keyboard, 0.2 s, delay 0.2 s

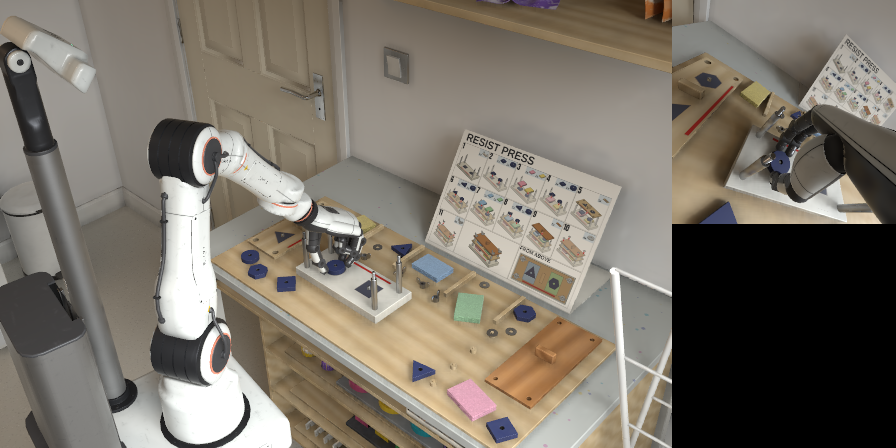R -66 1133 1516, 0 100 0, 83 0 56, 38, tips 21 37 176, 33 96 178, 8 97 178, -14 61 79, -31 60 72. Base. Camera 1185, -3 56 83, 100 5 0

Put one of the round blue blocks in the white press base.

> z5 thumb 0 -4 0 index 0 2 0 middle 0 2 0
